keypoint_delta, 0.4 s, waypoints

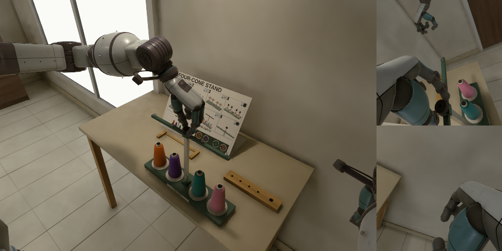R 457 547 344, 0 100 -1, 79 1 61, 20, tips 24 30 133, 25 87 135, 9 54 93. L 2 481 612, 0 100 1, -91 0 40, 2, tips 3 -43 153, 41 -75 154, 9 -55 87. Base. Camera 789, 1 61 79, 100 -1 0

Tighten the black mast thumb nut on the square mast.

R500500500496499497503499503t500499500i500500500m500500499 L500500500487500506513500494t519509500i482492500m500500500 B500500500
